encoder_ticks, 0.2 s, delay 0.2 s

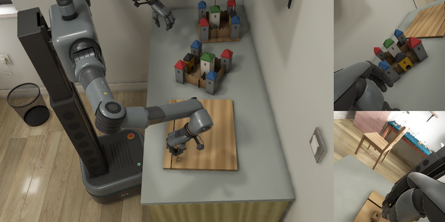R joints 4 91 -27 102 106 -98 -147, 318 -503 86, 0 0 -100, -93 38 0, 0, tips 16 38 124, 24 55 125, 6 54 125, -13 40 61. L joints 37 96 -50 132 86 -36 1, 488 231 192, 1 0 -100, -67 74 0, 45, tips 17 -16 123, 26 -78 124, 6 -78 124, -15 -78 121. Torso joints 699. Base. Camera 155 -1202 1232, 13 63 -77, 95 -29 -8
2093,3080,1741,3204,3258,932,374,0,16,38,124,24,55,125,6,54,125,-13,40,61,2471,3145,1479,3554,3028,1633,2055,45,17,-16,123,26,-78,124,6,-78,124,-15,-78,121,699,0,0,2048

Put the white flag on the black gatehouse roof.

2091,3091,1748,3209,3270,928,375,0,17,46,122,24,51,124,6,50,124,-13,41,59,2471,3145,1479,3555,3028,1633,2055,46,17,-16,123,26,-78,124,6,-78,124,-16,-79,121,699,0,0,2048
